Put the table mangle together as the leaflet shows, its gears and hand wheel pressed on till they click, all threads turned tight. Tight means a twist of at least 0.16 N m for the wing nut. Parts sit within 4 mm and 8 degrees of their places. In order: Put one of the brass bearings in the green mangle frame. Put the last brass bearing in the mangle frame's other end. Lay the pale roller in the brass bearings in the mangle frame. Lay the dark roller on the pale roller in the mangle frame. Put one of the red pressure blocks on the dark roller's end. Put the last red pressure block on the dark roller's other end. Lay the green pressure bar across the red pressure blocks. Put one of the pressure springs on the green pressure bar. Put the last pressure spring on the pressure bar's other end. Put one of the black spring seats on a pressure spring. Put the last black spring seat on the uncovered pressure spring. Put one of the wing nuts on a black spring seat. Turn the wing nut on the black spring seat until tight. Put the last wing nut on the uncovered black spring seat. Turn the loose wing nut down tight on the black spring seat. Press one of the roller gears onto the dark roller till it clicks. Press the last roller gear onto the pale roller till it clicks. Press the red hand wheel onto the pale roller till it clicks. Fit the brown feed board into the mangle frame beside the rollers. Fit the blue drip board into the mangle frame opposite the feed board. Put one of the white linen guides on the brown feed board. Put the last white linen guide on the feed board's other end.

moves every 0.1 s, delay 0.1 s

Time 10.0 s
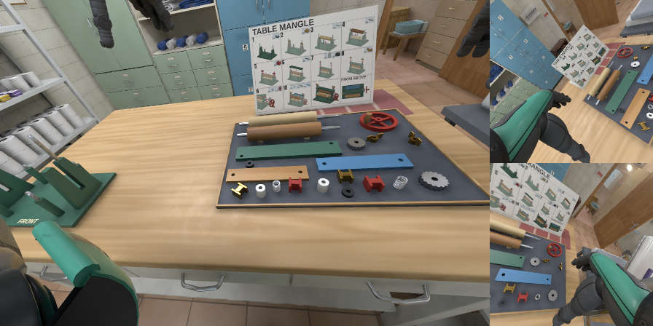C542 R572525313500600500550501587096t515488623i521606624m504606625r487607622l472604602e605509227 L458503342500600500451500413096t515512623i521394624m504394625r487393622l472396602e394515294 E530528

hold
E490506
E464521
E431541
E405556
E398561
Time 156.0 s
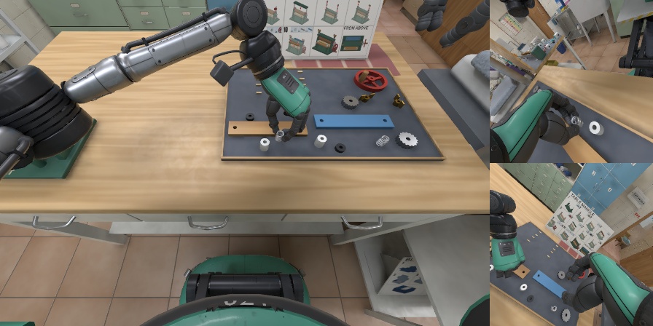C559 R566529318500600500496500600026t515527624i523567626m506568626r490540567l479539560e625517246 L522580320501600501414501551007t514466624i524440626m506448624r490460561l479461555e430543296 E500546

R543531500501507500500 L500464499t502490497i499509497m500502499l500499498
R543532500500507500500 L500474499r500499497l500499498e501485502
R543532500500507499500 L499486500t503490497i498509497l500499498
R543531499501507499500 Lt503490497r500499498l500499498
R544531499501507500500
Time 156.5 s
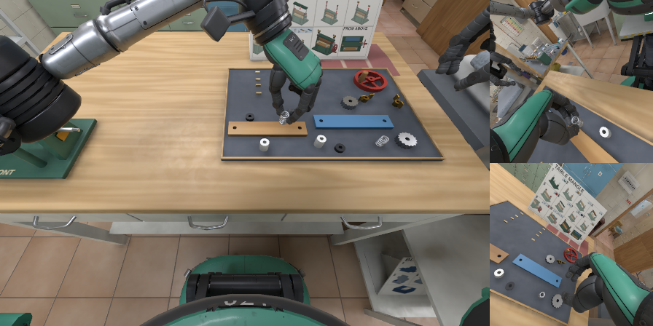C559 R589546318500600500508500600026t515527624i523567626m506568626r490540567l479539560e628525227 L522566320501600501414501551006t514465624i525440626m506449623r490459558l478459552e430535298 E500546

R544532500501507500500e498509473 Lt503489497i498510497r500499499l500499499
R544532500501507499500e497508478
R542531500500507499500 Lr499499499
R539528500500507500500 Lt503489496i497511496r499499499
R535525499501506500500
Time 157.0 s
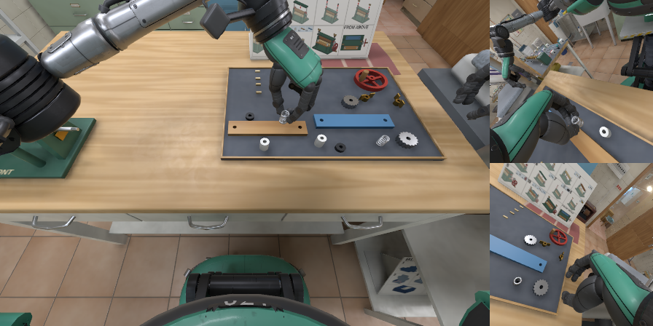C559 R611562317501600500520499598026t515527624i523567626m506568626r490540567l479539560e627528213 L522566320501600501414501551006t515465624i525440626m506449623r490458556l478458551e430535298 E500546

R527520499501505500500
R519514500 Lt503488496r500499500
R510507500500502499500
Lt504487496
Li498512496
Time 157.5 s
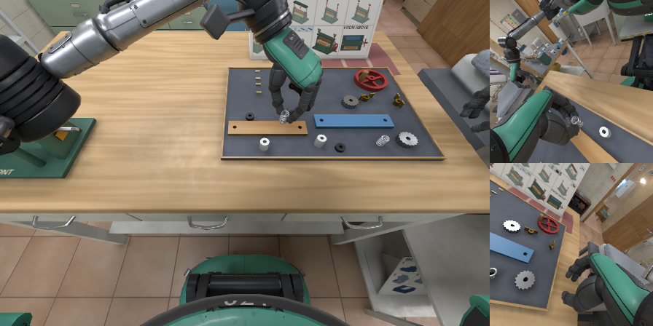C559 R622570317501600501526499596026t515527624i523567626m506568626r490540567l479539560e627528209 L522566320501600501414501551006t515465624i524440626m506449623r490457556l478458551e430535298 E500546

hold
hold
B500505500
B500515500
B500527500
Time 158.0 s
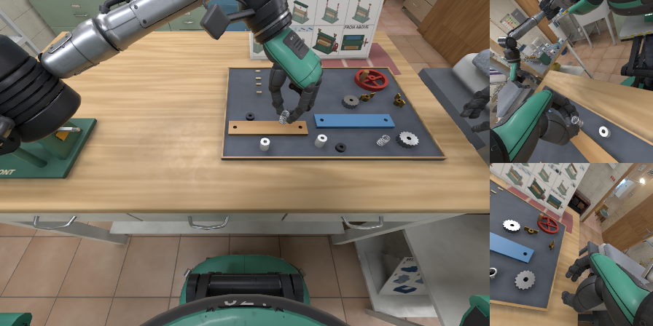C559 R622570317501600501527499596026t515527624i523567626m506568626r490540567l479539560e626528209 L521566320501600501414500551006t515465624i525440626m506449623r490457556l478458551e430535298 E500546

B501537500
B501546500
B501554500
B500561500
L499499499 B500566500
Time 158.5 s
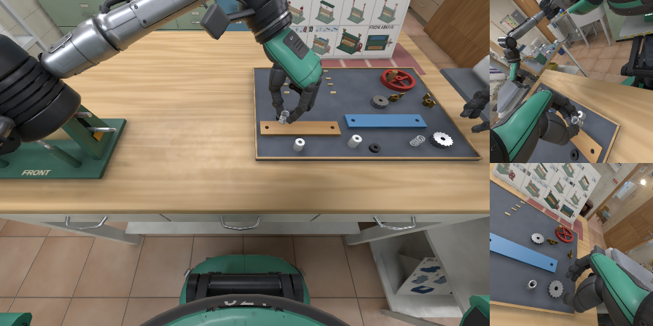C559 R622570317501600501527499596026t515527624i523567626m506568626r490540567l479539560e629528209 L521566320501600501414500551006t515465624i525440626m506449623r490457556l478458551e433535298 E500546

B501568500
B501569501
R500500501 B501568501
Li497513495 B501565500
B501560500
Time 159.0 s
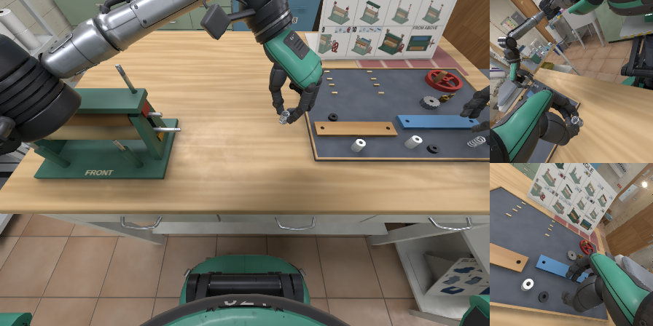C559 R622570317501600501527499596026t515527624i523567626m506568626r490540567l479539560e627528209 L522566320501600501414501551006t515465624i525440626m506449623r490457556l478458551e430535298 E500546

B500554500
B500545500
B500536500
B501525500
B501514500
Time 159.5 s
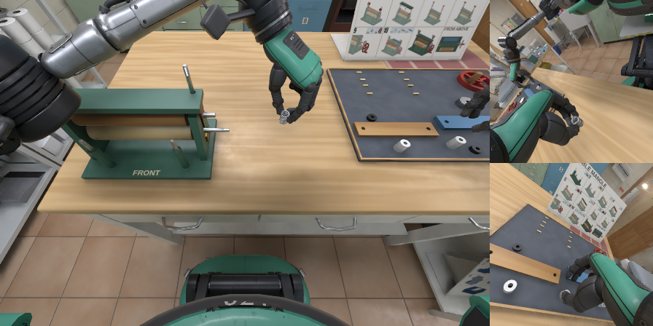C559 R622569317502600501527498596026t515527624i523567626m506568626r490540567l479539560e629528209 L522566320502600501414501551006t515465624i524440626m506449623r490457556l478458551e432535298 E500546

hold
hold
hold
hold
hold
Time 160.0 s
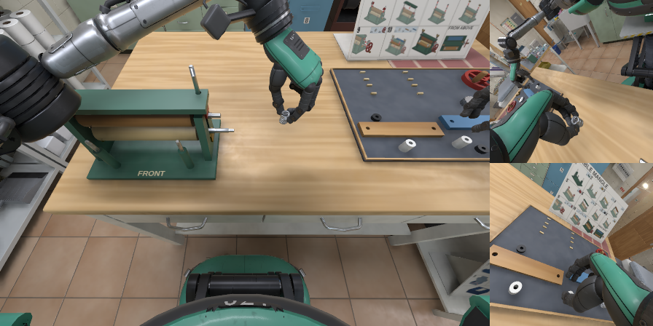C559 R622570317501600501527499596026t515527624i523567626m506568626r490540567l479539560e626528209 L522566320501600501414501551006t515465624i524440626m506449623r490457556l478458551e430535298 E500546

hold
hold
R512500499
R525500499
R537500500
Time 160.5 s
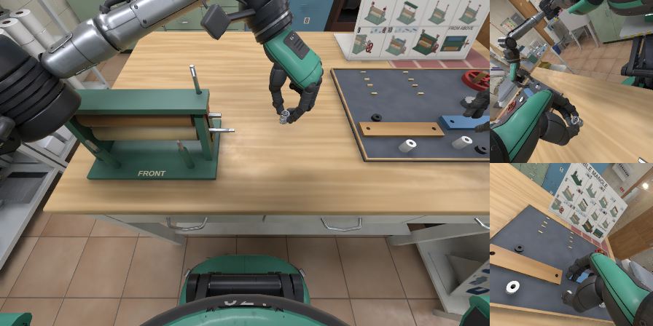C559 R625570317502600501527498596026t515527624i523567626m506568626r490540567l479539560e627528209 L522566320501600501414501551006t515465624i524440626m506449623r490457556l478458551e430535298 E500546

R544500500
R549500500
R550500499
R550499499e502503509
R548499499
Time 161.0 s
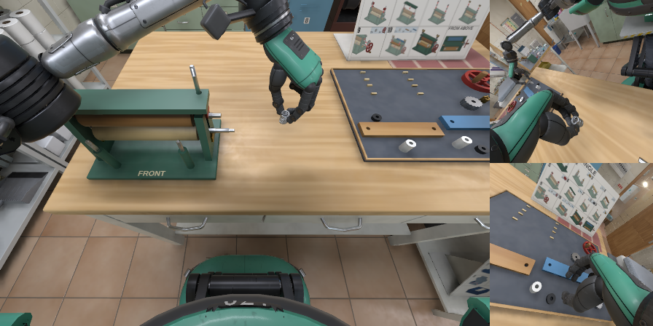C559 R649570317501600501527499596026t515527624i523567626m506568626r490540567l479539560e627528210 L522566320501600501414501551006t515465624i524440626m506449623r490457556l478458551e430535298 E500546

R544500500501500500500
R539500500 Lt504487496i497513495m500500501
R530500499
R520499499
R510499500
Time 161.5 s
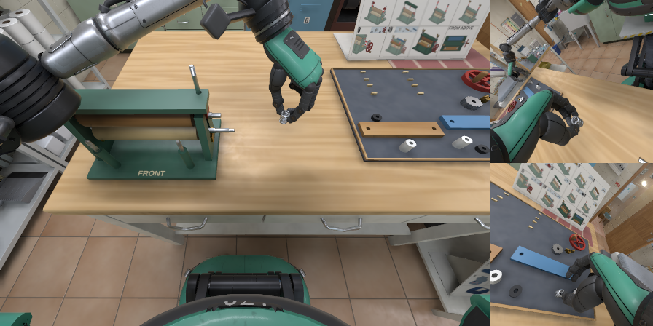C559 R669570316500600501526499596026t515527624i523567626m506568626r490540567l479539560e628528216 L522566320501600501414501551006t515465624i524440626m506449624r490457556l478458551e430535298 E500546

hold
hold
hold
R503512498499500500500
R506524497
R505529497499500500500
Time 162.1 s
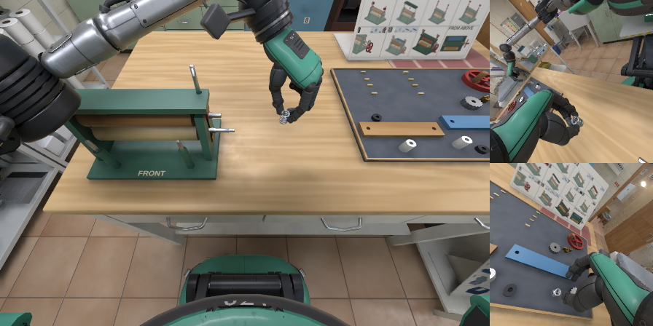C559 R671572316501600501526499596026t515527624i523567626m506568626r490540567l479539560e628528218 L522566320501600501414501551006t515465624i523440626m506449624r490457556l478458551e430535298 E500546

R502527499
R500523500
R500519500
R500511500
hold
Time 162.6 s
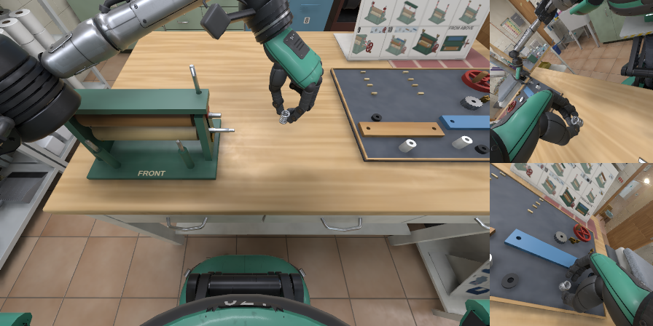C559 R673585315501600500526500596026t515527624i523567626m506568626r490540567l479539560e628528218 L522566320501600501414501551006t515465624i523440626m506449624r490457556l478458551e430535298 E500546

hold
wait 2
R500500500t500502500i500496500m500497500
Rt500505500i500494500m500495500
Ri500493500m500495500
Rt500504500i500493499m500494499 Lt503488496m500500499
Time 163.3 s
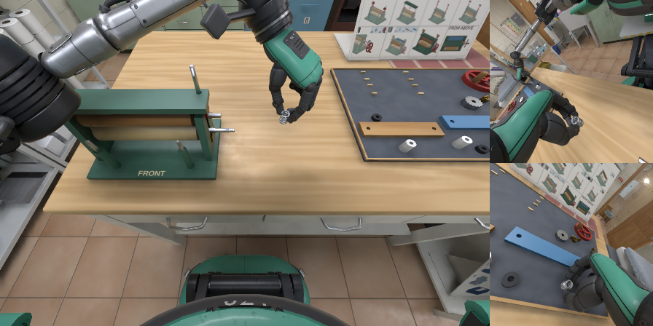C559 R673586315501600500526500596021t515528624i523564626m506565626r490540567l479539560e628528218 L522566320501600501414501551006t515465624i523440626m506449624r490457556l478458551e430535298 E500546

Rt500504500i500493499m500494499
Rt500499500i500498500m500495500
Rm500496501
Rm500496501
Rt501506499i500497499m500500499r500500499
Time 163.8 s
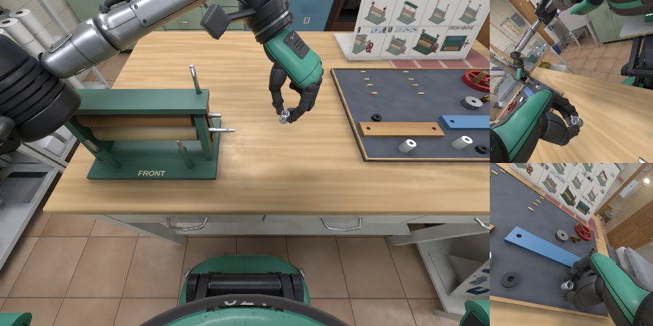C559 R673586315501600500526500596013t515530624i524559626m506558626r490540567l479539560e628528218 L522566320501600501414501551006t515466624i523440626m506449623r490457556l478458551e430535298 E500546

Rt501512497i499494498m500498498r500500497l500500498
R500497499t501511497i499495498m500499498l501500497 L499498500
R500487499i499494498m500497498r500500497 L494488499500498500500
R499475500t501509498r500500497l501501497 L488475499500496500500
R496462500m499496498r500500497 L482463498500495500500
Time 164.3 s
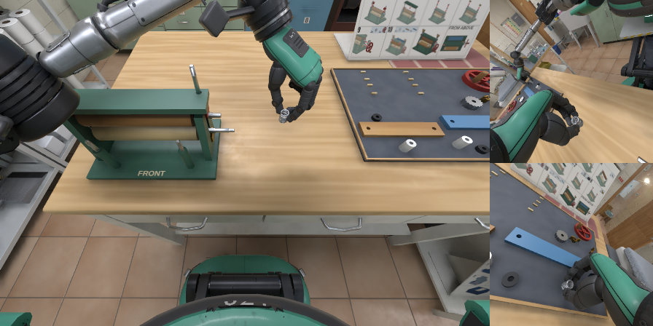C559 R673584315501600500526500596010t515533624i524558626m506557625r490540564l479539557e628528218 L521564320501600501413501550006t515466624i523440626m506449623r490457556l478458551e429535297 E500546

R491456499500499500500r500500497l500500498e500501496 L478455498500494500500
R474463499500496500500t501510497i498493498r500500497l500500498e499503492 L475452498500493500500
R457475500499493500500t501511497l500500498 L472453498500492501500e480477493
R447484501499491500500t502512496i498492497m500495498r500501497l500501498 L469456498500491501500e478478491
R444486501500491501500t502513496i498491497l500501498 L466458498500490500500e476481489
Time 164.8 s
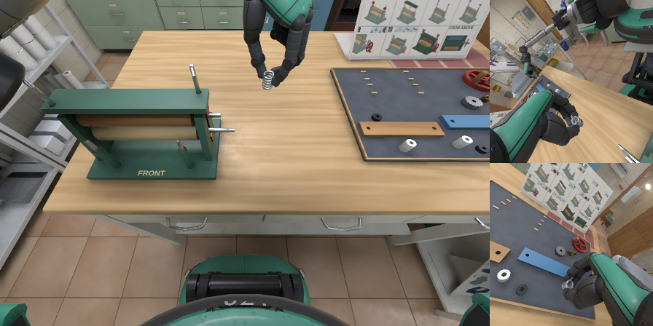C559 R665568315501600500523499597009t514533624i524558626m506557624r490540560l479540554e628528214 L511544319502600501409501541006t515466624i523440626m506449623r490457556l478458551e420525295 E500546

R443488501500491501500 L459468497499488500500e468489484
R443488502500491500500r499501498l500501499 L452476497499485500500
R442488501499491500500l500501499 L448486498499484501500
R442488501499491501500e501502502 L446492497500484501500
R443488501499491501500 L446497497500484500500
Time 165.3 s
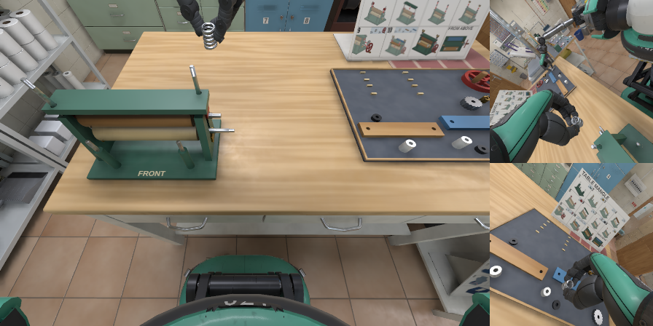C559 R633560317502600500506500600009t514533624i524558626m506556624r490542556l478542551e627528210 L487527318501600501401501516006t515466624i523440626m506449623r490457556l478458551e403520286 E500546

R444487501500491501500 L447500497499484500500
R443488501500491501500 L446503498499484500500
R443488502500491501500 L446502498499484501500
R444488501499491500500 L446502498499484501500
R444487501499491500500 L447503497500484500500
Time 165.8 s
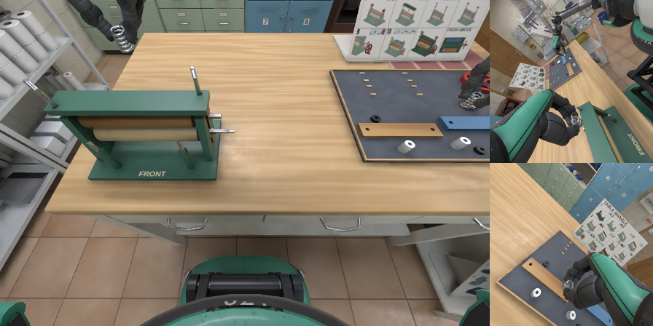C559 R603554318501600500490500599009t514533624i524558626m506556624r490542556l478542551e628528215 L458527317501600500401501487006t515466624i523440626m506449623r490457556l478458551e384524268 E500546

R444487501500491501500 L446503497500484500500t502488497m500499501
R444487501500491501500 L446502497499484500500
R445488501500491500500 L446502498499484500500
R444488501500491500500 L447503498500484501500
R444488501500491500500 L447503497500484501500
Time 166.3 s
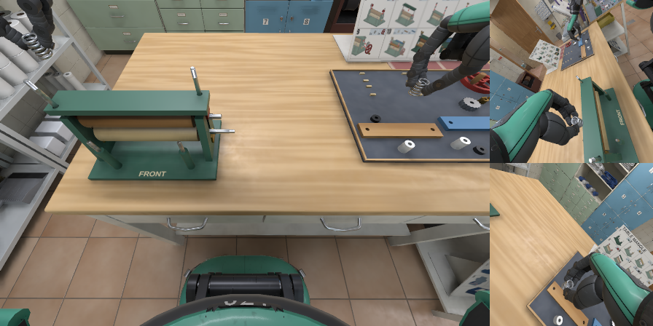C559 R574548319501600500474500596009t514533624i524558626m506556624r490542556l478542551e628525231 L429529316501600500409501458006t514466624i523441626m506449624r490457556l478458551e374524246 E500546

R444487501500491500500 L447502497499484500500
R445487501500491501500e486486545 L450502498499485500500
R445487502500491501500 L456503498500487500500
R445488501500491500500 L466502498500490501500
R444488501500491500500 L477500499500492501500
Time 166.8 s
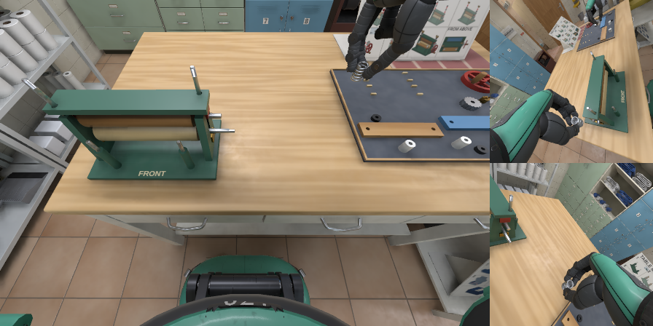C559 R545541320501600500458500591009t514533624i524558626m506556624r490542556l478542551e622518254 L403530315501600500424501435006t514466624i523441626m506449624r490457556l478458551e371523231 E500546

R444488501500492501500e471483541 L488500500
R444488501500492501500
R444488501500491500500
R444488501500491500500
R444490501500491501500e459485530
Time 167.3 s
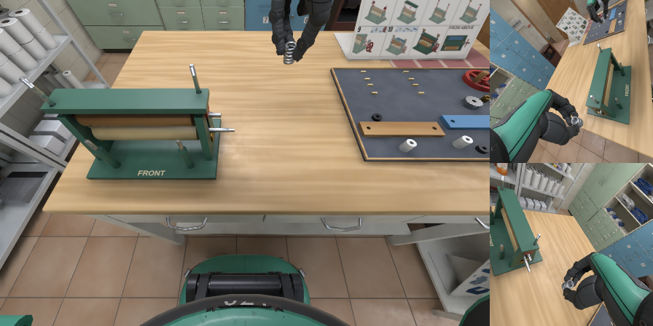C559 R515534321501600499444501583009t514533624i524558626m506556624r490542556l478542551e606510276 L396530314500600500429500430006t514466624i523441626m506449624r490457556l478458551e371522228 E500546

R445492501501491501500
R448494501501492501500 L500500499
R453497501500493501500 Lt504487496m500501499
R463498501500494501500
R475498501501496500500
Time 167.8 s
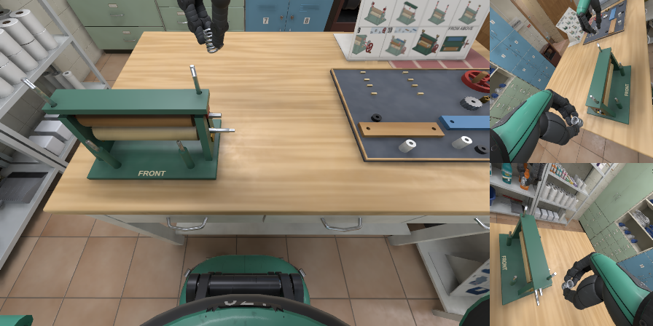C559 R489531322501600499433501575009t514533624i524558626m506556624r490542556l478542551e584504289 L396530314500600500429500430006t514466624i523441626m506449624r490457556l478458551e371523228 E500546

R488499500501498500500
hold
R500500500500500501500
Rt502512496i498490496m500496498r500501500
R500500500
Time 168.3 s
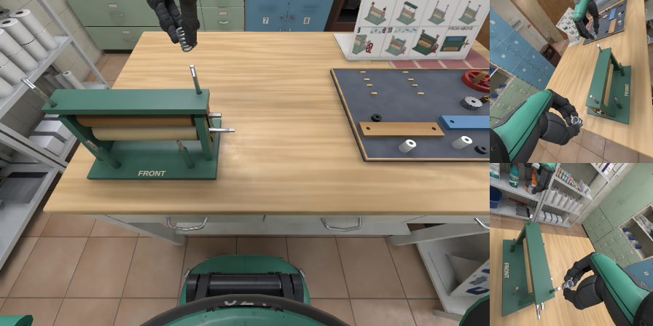C559 R480530322501600500430501571009t514533624i524558626m506556624r490542556l478542551e578504291 L396530314500600500429500430006t515466624i523441626m506449623r490457556l478458551e371523228 E500546

R501505500499500502500e504501499
R502511500497500503500t501510497i498492497m500497499 Lm500500501
R502512500497500503500t501508498i499493498m500498500
R501510500498500502500
R500506499499500501500m500498499
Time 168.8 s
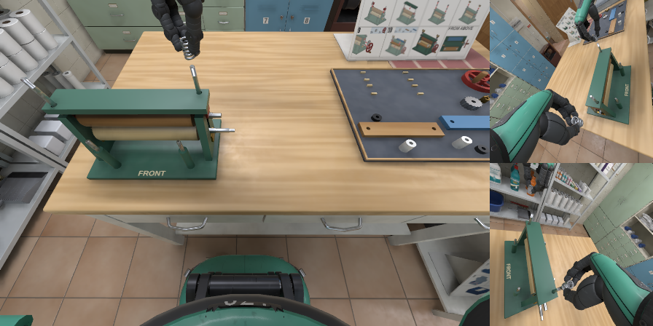C559 R480534322498600497430501571009t514533624i524557626m506556625r490543556l478542551e580506291 L396530314500600500429500430006t515466624i523441626m506449624r490457556l478458551e371523228 E500546

Rt502509498i498493497
hold
R501499500
hold
R500500500502500501500
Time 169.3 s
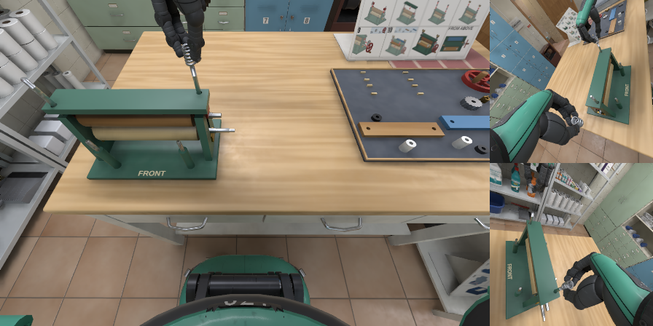C559 R480536322497600496430501571010t514532624i524557625m506556625r490543556l478542551e580507291 L396530314500600500429500430006t515466624i523441626m506449624r490457556l478458551e371523228 E500546

R500501499504500502500
R500502499505500501500
R500504499
R500506499502500500500
R500507500
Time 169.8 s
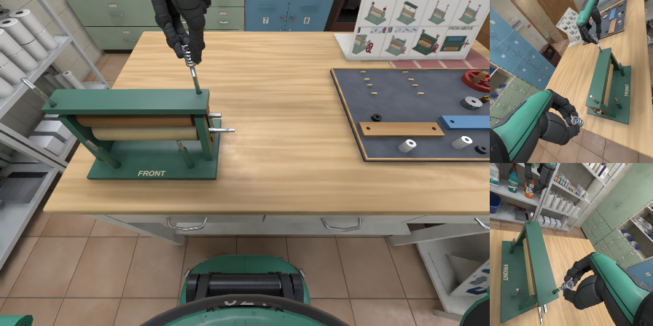C559 R480536322496600501430496571010t514532624i524557625m506556625r490543556l478542551e582507291 L396530314500600500429500430006t515466624i523441626m506449624r490457556l478458551e371523228 E500546

hold
hold
hold
R500508500
R500516500
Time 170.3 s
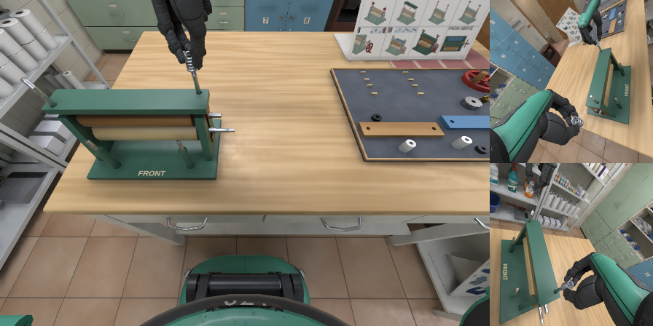C559 R480538322495600502430495571010t514532624i524557625m506556625r490543556l478542551e582508291 L396530314500600500429500430006t515466624i523441626m506449624r490457556l478458551e371523228 E500546

R501519500
R500518500
R500517500e503505500
R500515500e502503500
R500509500
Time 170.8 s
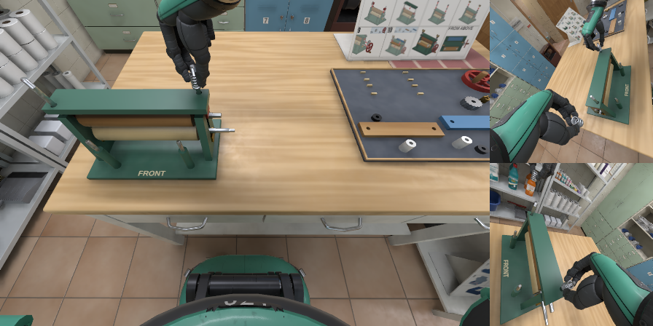C559 R480547322495600502430495571010t514532624i524557625m506556625r490543556l478542551e583512292 L396530314500600500429500430006t515466624i523441626m506449624r490457556l478458551e371522228 E500546

hold
hold
Rt503512497i498492498m500497499 Lt503488496m500501499
Rt502509497i499494498
Rt501503499i500498499m500499499
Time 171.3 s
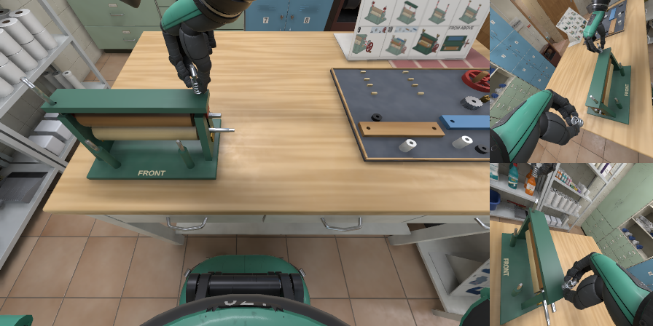C559 R480549322495600502430495571009t514532624i524557625m506556625r490543556l478542551e583512292 L396530314500600500429500430006t515466624i523441626m506449624r490457556l478458551e371523228 E500546

Rt500499500i500500499m500501500
Rt500498500i500501500m500502500
Rt500498500i500502500m500502500
Rt500498500i500503500m500503500
Rt500496500i500506500m500506500r500499501l500499501
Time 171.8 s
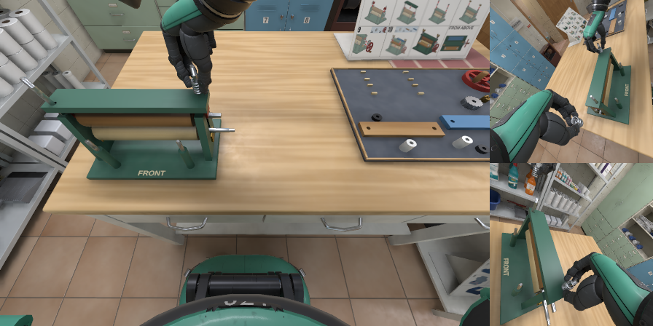C559 R480550322495600502430495571013t514530624i524559625m506558625r490543556l478542551e583512292 L396530314500600500429500430006t515466624i523441626m506450623r490457556l478458551e371522228 E500546

Rt501497500m500506501r500497503l500500503
Rt501499500i500504500r500498506l500499504
Rt501501500l501497504
R500497500r500500503l501498505
R501487500m501501500r500500502
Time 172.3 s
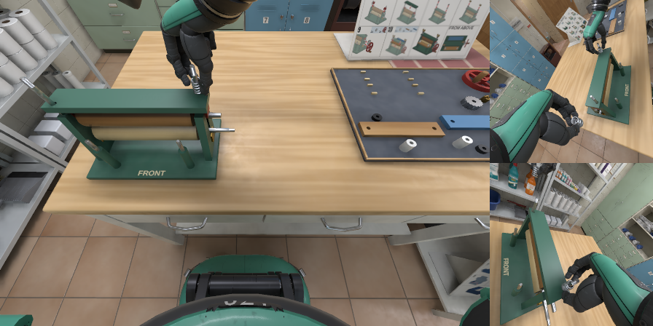C559 R480550322495600502430495571022t515527624i524565625m506564625r490540561l478540555e583512292 L396530314500600500429500430006t515466624i523441626m506450623r490457556l478458551e371522228 E500546

R501475500r500500502
R500465499r500500502l500500502
R500463499r500500502
R500468499r500500502
R500477499e498487497
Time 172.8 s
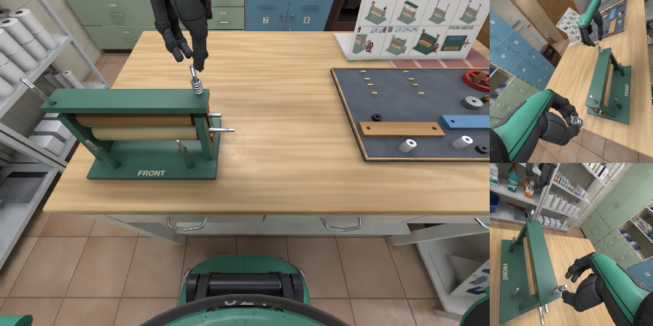C559 R480537322495600502430495571022t515528624i524565625m507565625r490540565l478539559e582508291 L396530314500600500429500430006t515466624i523441626m506450623r490457556l478458551e371523228 E500546

R500488500e498492498
hold
hold
hold
L514500500
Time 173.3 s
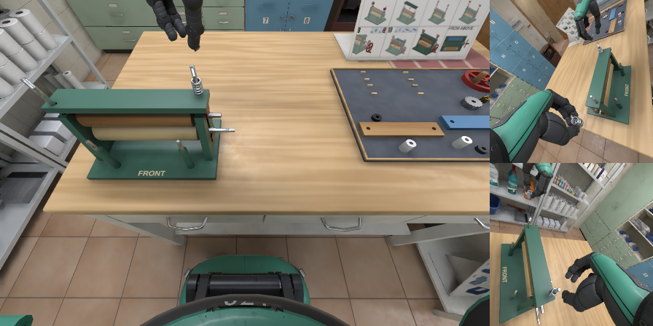C559 R480531322495600502430495571022t515528624i524565625m507565625r490540566l478539560e581505290 L396530314500600500429500430006t515466624i523441626m506450623r490457556l478458551e371523228 E500546

L528500501
L538500501
L540500502
L533500501500500500500
L524500501
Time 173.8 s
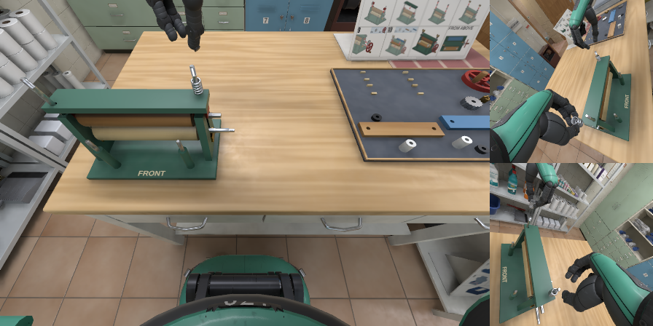C559 R480531322495600502430495571022t515528624i524565625m507565625r490540566l478539560e581505290 L412530315500600499429500430006t515466624i523441626m506450623r490457556l478458551e371523231 E500546

L512500500
hold
hold
hold
L499507501498500499500
L498513501497500498500
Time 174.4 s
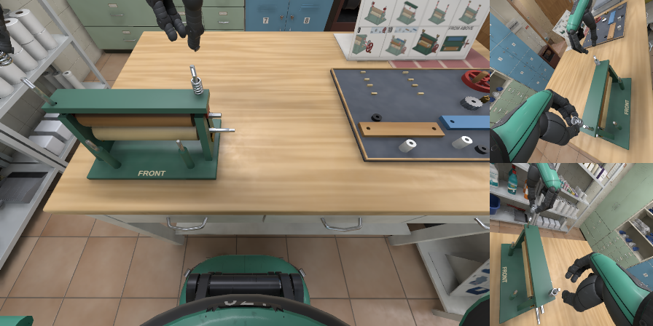C559 R480531322495600502430495571022t515528624i524565625m507565625r490540566l478539560e581505290 L417531315500600500429500430006t515466624i523441626m506450623r490457556l478458551e372523233 E500546

L497515501497500498500
L497512501498500498500
L498510501
L500507500
L501504499
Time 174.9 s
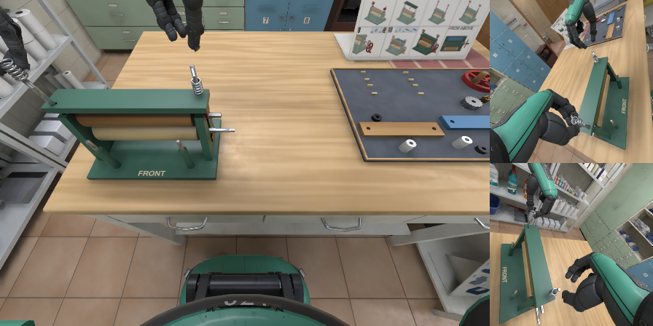C559 R480531322495600502430495571022t515528624i524565625m507565625r490540566l478539560e581505290 L416537316503600495428499430006t515466624i523441626m506450623r490457556l478458551e372523231 E500546

hold
L500500500
hold
L500501500
L500507500
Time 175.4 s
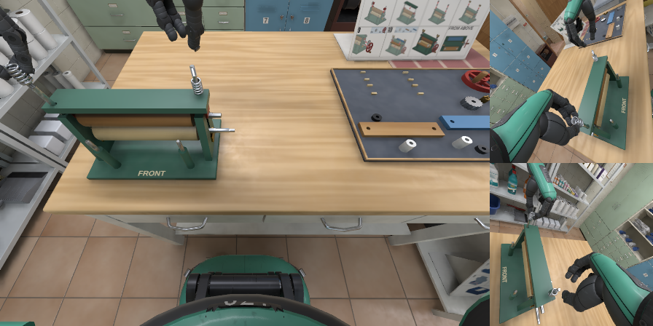C559 R480531322495600502430495571022t515528624i524565625m507565625r490540566l478539560e581505290 L416538316503600495428499430006t515466624i523441626m506450623r490457556l478458551e371523230 E500546

L500514500
L500518500
L500519501
L500517501
L500515501t502487496i498511496m499502499
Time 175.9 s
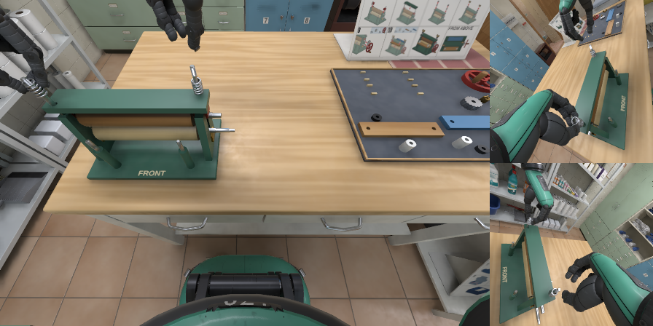C559 R480531322495600502430495571022t515528624i524565625m507565625r490540566l478539560e581505290 L416545316503600495428499430006t515467624i523441626m506450623r490457556l478458551e371523228 E500546

L500509500
hold
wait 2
Lt501493498i499506498
Lt501500500i500501500
Lt500501500i500499500m500499500
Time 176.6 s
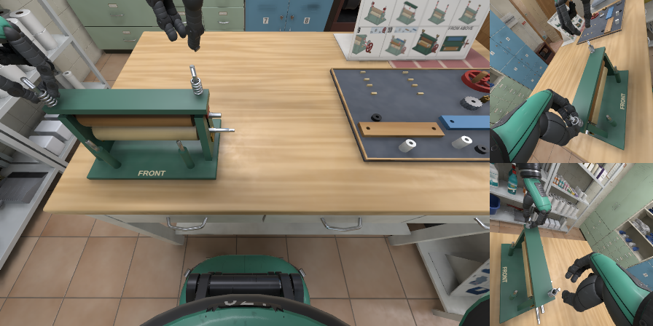C559 R480531322495600502430495571022t515528624i524565625m507565625r490540566l478539560e581505290 L416549316503600495428499430006t515467624i523441626m505451622r490457556l478458551e371522226 E500546

Lt500501500i500498500m500498500
Lt500502500i500498500m500497501
Lt500502500i500497500m500496501
L501500500t500505500i500495500m500488502r500502503l501502502
Lt500503500i500496500m501488502r500503504l501502503
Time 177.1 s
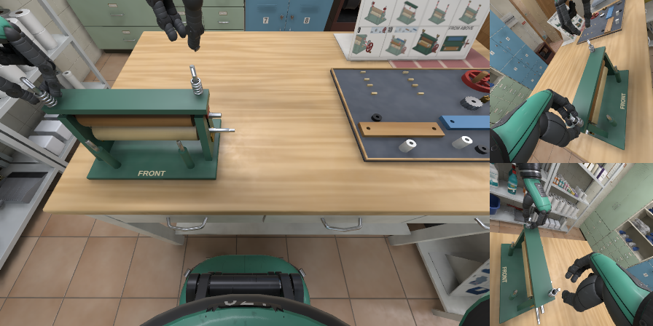C559 R480531322495600502430495571022t515528624i524565625m507565625r490540566l478539560e581505290 L416550316503600495428499430012t515470625i523438626m505449623r490457556l478458551e371522226 E500546

Lt500501500i500498500m501490502r500502506l501502506
Lm501495501r500500504
Lr500500503
Lr500500502l500500502
L500493500m500499500r500500502l500500502
